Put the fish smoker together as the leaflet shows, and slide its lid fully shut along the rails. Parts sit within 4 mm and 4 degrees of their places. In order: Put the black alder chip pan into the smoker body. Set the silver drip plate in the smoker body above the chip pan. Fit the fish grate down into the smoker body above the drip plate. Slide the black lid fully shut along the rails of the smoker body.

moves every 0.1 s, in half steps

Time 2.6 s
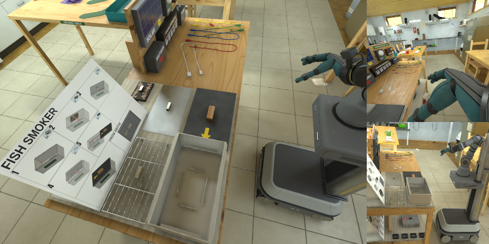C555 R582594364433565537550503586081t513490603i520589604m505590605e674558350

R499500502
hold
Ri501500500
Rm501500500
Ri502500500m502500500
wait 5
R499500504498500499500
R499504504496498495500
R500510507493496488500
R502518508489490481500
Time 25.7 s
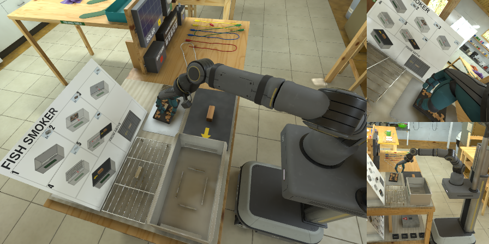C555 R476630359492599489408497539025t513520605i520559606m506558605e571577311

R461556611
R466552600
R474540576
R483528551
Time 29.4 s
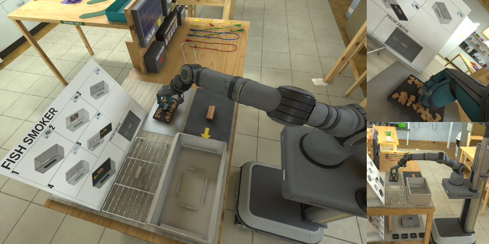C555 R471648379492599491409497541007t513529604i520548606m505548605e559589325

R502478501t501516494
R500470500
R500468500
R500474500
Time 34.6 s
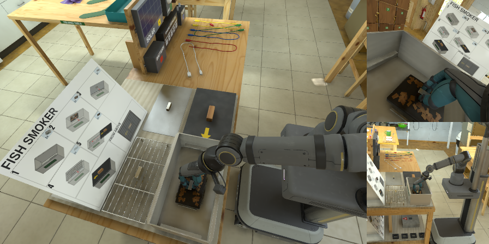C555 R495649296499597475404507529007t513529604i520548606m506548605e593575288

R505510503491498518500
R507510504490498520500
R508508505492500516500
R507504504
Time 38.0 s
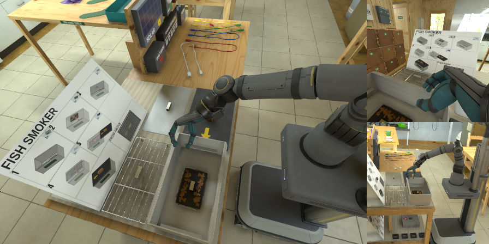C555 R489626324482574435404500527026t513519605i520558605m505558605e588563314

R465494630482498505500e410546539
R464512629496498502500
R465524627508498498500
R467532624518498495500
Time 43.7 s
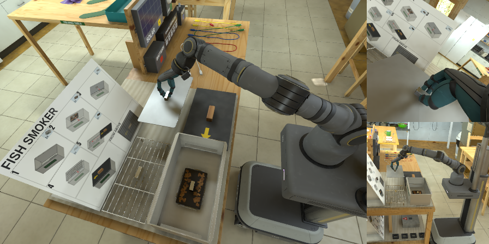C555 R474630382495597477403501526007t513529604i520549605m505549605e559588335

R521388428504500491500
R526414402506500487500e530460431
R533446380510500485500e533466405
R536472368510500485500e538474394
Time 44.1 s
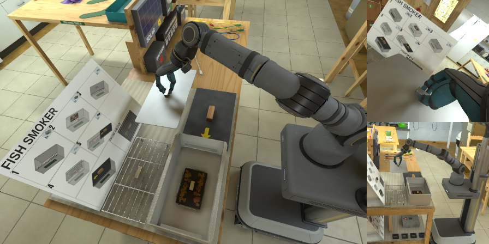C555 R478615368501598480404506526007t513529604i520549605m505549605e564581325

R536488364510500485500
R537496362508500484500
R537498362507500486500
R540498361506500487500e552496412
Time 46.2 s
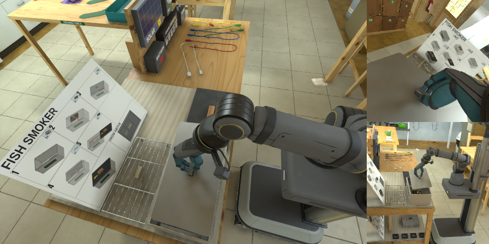C555 R497614297513598488405516526007t513529604i520549605m505549605e592580285

R496526502508498495500
R496534502509498497500
R496536502507500497500
R496532502506504499500
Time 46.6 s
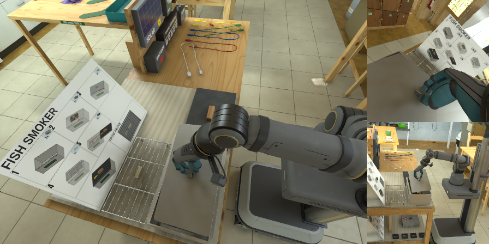C555 R496619297516598492405517526007t513529604i520549605m505549605e591583284

R496526502502508501500
R494522501501510503500
R496520499502508508500
R500520500504502512500e520518477
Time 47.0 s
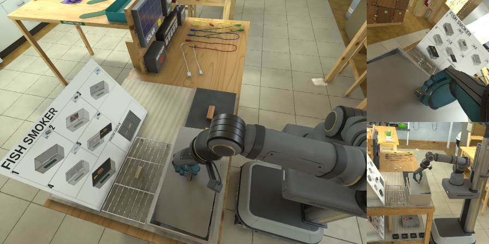C555 R495624297514599493406516531007t513529604i520549605m505549605e591585282

R503518499505500515500e527514477
R504514501504498512500e524510482
R502508501503498509500
hold
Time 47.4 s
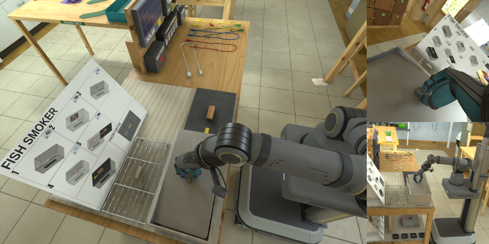C555 R496627297507600495405508531007t513529604i520549605m505549605e594587279

hold
R501498503
hold
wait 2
R502502501501500503500
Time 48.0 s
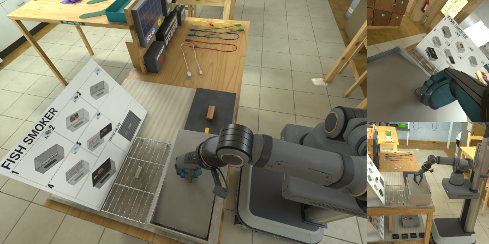C555 R496627297506600496405507530007t513529604i520549605m505549605e595587278

R502508501500500507500
R504518501502498511500
R506526499503498514500
R506536499501498513500
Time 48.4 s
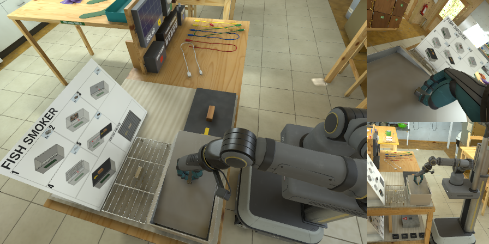C555 R496630297501600496404502530007t513529604i520549605m505549605e598587277

R504540501499498509500
R502538504496500507500
R501536506492500505500
R501532506488500504500
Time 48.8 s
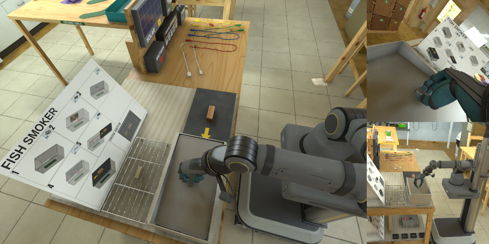C555 R496637297496600495404498529007t513529604i520549605m505549605e600588276

R501528506485500505500e498492506
R501526506483500503500
R501526506483500503500
R501522506486500503500t503514495
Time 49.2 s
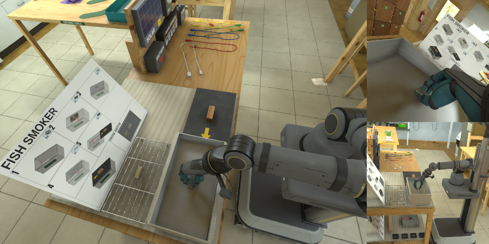C555 R496642297494599486404498529007t513529604i520549605m505549605e600586277

R501518506488500504500
hold
R501506503t502511496i499495498m499494497
Rt501504499i500498499m500498499
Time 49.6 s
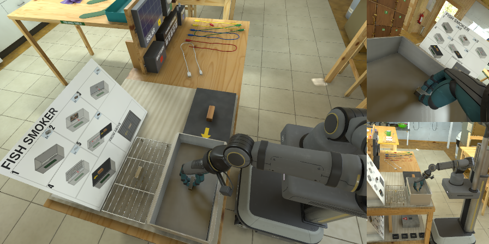C555 R496645297492598481404498529007t513529604i520549605m505549605e599584279

R499498502498500499500t500499500i500501500m500501500
Rt500499500i500501500m500501500
Rt500498500i500502500m500502500
Rt500498500i500503500m500502500
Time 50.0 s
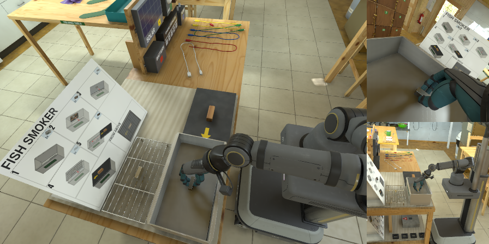C555 R496645297493598481404499529011t513527604i520550605m505551605e599584279

Rt500494500i500506500m500507500
Rt500494500i500507500m500507500
hold
hold
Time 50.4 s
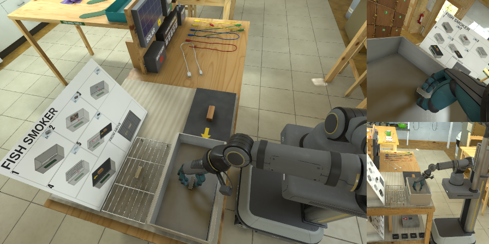C555 R496645297493598481404499529024t513521604i520557605m505557605e599584279

Rm500501500
R501498503
hold
R501496503
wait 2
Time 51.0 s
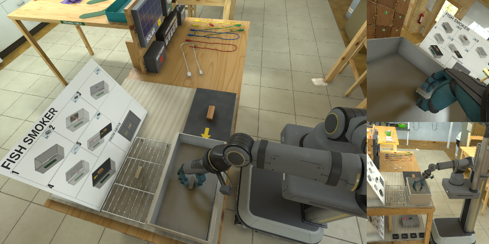C555 R496644297493598481404499529025t513520604i520558605m505558605e599584279

hold
R498486503497500501500
R495474504494500501500
R485458509483500503500
R473450511471500507500
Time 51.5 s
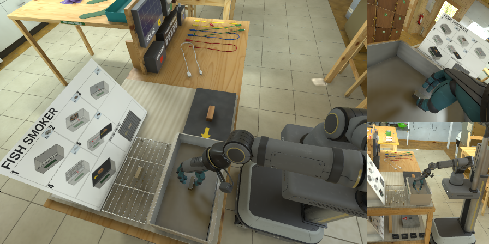C555 R496641297492597478404499529025t513520604i520558605m505558605e599582280

R462446514460498510500
R457446518456498512500e462458554
R454448520454498513500e458466554
R452452519452498514500
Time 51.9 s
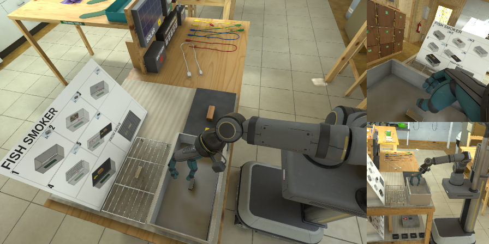C555 R489632299487589456404500528025t513520604i520558605m505558605e593575289

R449456519452498514500
R442462519454498513500
R429478521457498510500
R414500525466498509500
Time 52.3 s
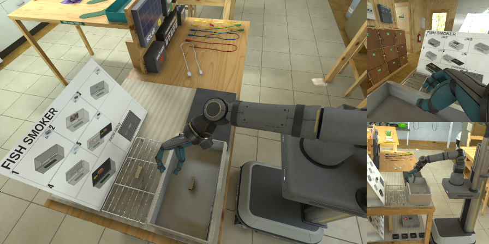C555 R480625301482574435404500527025t513520604i520558605m505558605e584574297

R399528527485498505500e401566531
R390550526503498499500e400586528
R392562523517500497500e406596527
R403564520523500494500
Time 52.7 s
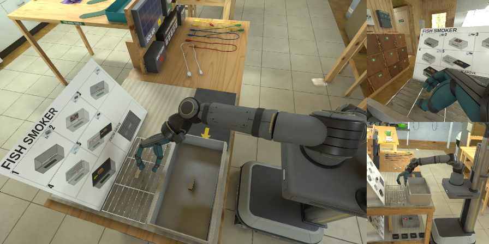C555 R462631305482571432403500526025t513520604i520558605m505558605e568586303

R426552514522500495500
R450538510517500497500
R472522506510502499500
hold
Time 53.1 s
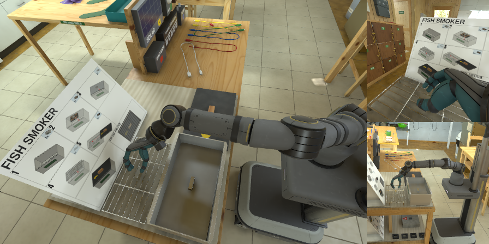C555 R453638307484578439403501525025t513520604i520558605m505558605e560596307

R496504502
hold
hold
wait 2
R500508500
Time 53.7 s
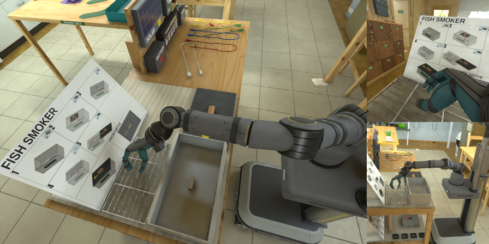C555 R452639307484579440403500526025t513520604i520558605m505558605e560596307

R500518500
R502532501
R502542501
R502540501501498498500
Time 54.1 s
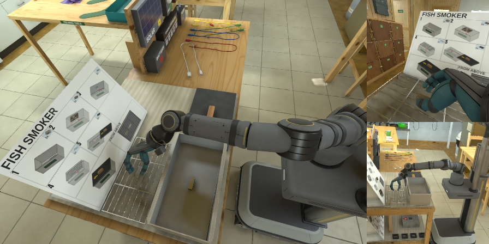C555 R452644307484579440403500526025t513520604i520558605m505558605e559597307

R501532503
R501518503
R501510503
hold
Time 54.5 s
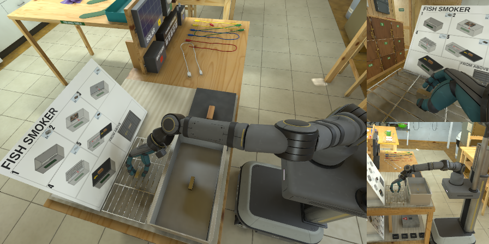C555 R452648307485579441403500525025t513520604i520558605m505558605e559599307

hold
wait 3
R501498503499502502500t500501500m500499500
Rt500506499i499498500m500497499
Rt500504500i500496500m500495500
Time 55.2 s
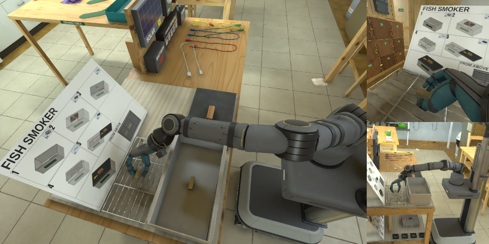C555 R452648307484579441403500526023t513522604i520558605m505557605e559599307

Rm500495500
R502500501t500502501i500496501m500496501
Rt500502500i500496500m500495500
Rt500503500i500495500m500495500
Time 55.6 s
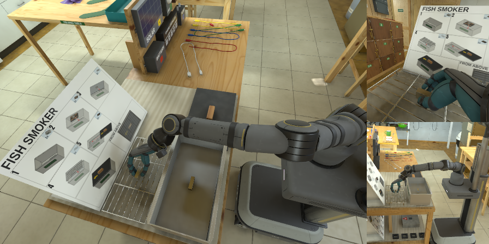C555 R452648307484579441404500526016t513525604i520554606m505553606e559599307

Rt500504500i500494500m500494500
Ri500495500m500499499
Ri500494500
Rt500505499i499497499m500496498
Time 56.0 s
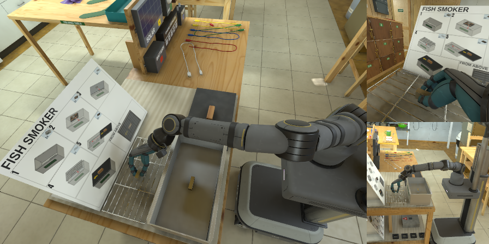C555 R452648307484579441404500526010t513527605i521549606m505550605e559599307

Rt501511496i498495497m500492497
Rt501516494i498492496m499491497
R501496503
R501486503t501516494m499491496
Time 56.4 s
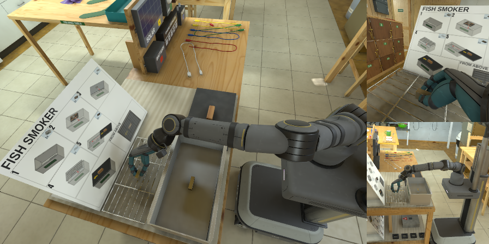C555 R452648307484579441403500526007t513528604i520548605m505548605e559599307

R501472503i498492497
R498442503e503488502
R496414502501500498500e503484507
R496388502502500497500
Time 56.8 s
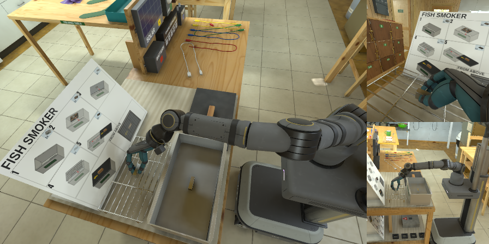C555 R452641308484579441403500526007t513528604i520548605m505548605e559597307

R501374503504500493500
R512366500505500492500
R527370499507500490500
R554388490509500487500
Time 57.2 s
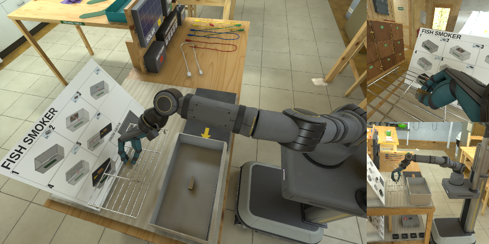C555 R453620307487581443404503526007t513528604i520548605m505548605e560592311

R583414483511500483500e550448461
R606446476511500483500e571444434
R622472474511500483500e588444424
R630488473507498486500e603444426
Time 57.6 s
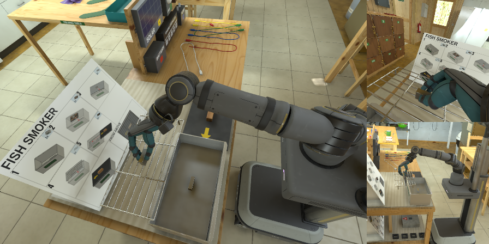C555 R468610304494585448404510527007t513528604i520548605m505548605e571583302

R632496474506498487500
R626500475504498491500
R614502479
R589502484503498495500
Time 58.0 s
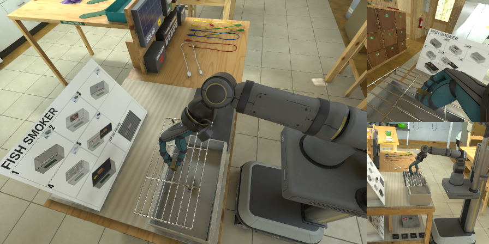C555 R488609299499587450405514527007t513528604i520548605m505548605e589574293

R561502490e555488481
R534500496
R516500498
hold
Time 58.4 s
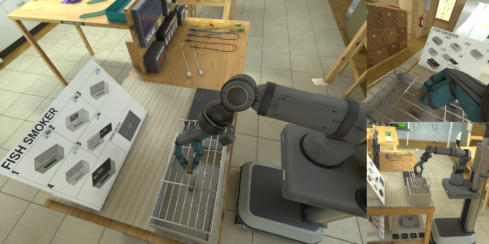C555 R496610298500587451405515527007t513528604i520548605m505548605e596573290

hold
hold
R501498503t502516494m499492497
hold
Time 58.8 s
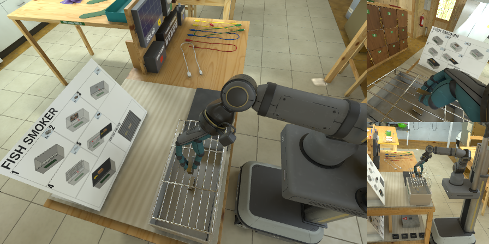C555 R497610297501587451405515526007t513528604i520548605m505548605e596573290

hold
R501504503502500501500
R501512503506502502500
R499524502511502502500
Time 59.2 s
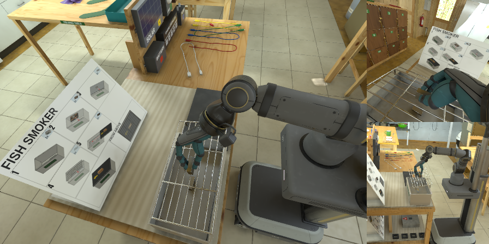C555 R497610298500588452405515526007t513529604i520548605m505548606e596573290

R499534502513502502500
R499540502
R499542502
R498540503503504499500
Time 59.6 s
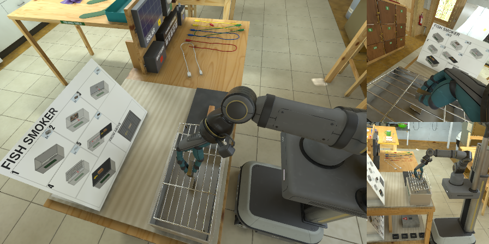C555 R496617298499590457405512528007t513529604i520548605m505548606e597575288

R498534503502506501500
R495526504500510500500
R494520501501510503500
R497520498502506508500e508512484
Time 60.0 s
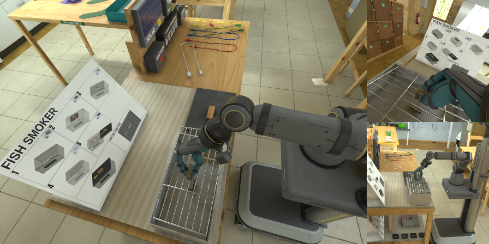C555 R496622298497591458406512533007t513529604i520548605m505548606e597576286

R501520498504500512500e518510483
R504518498505498515500
R504514501504498512500
R503508499503498509500
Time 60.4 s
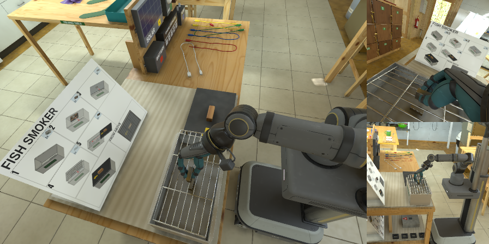C555 R496626297490591460406504533007t513529604i520548605m505548606e599578284

hold
hold
hold
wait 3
R502502501502498504500
